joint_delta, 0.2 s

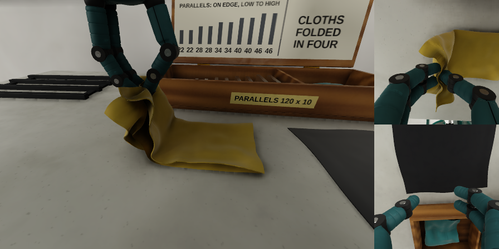R joints 115 93 -88 116 108 -85 -44, 423 -313 154, 0 3 -100, 0 100 3, 51, tips 0 -34 145, 12 34 147, -12 34 146. L joints 129 60 -104 122 -74 67 -8, 393 106 98, 1 0 -100, 0 -100 0, 0, tips 0 13 145, 12 -3 147, -12 -4 147. Torso joints 441. Base. Head 8 30. Camera 194 13 154, 86 12 -50, 14 -99 0

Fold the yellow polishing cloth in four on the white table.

R500500500500500500500501t500500500i500499500m500500500 L500498501499500500501500t500491496i500507497m500507497 B500500500
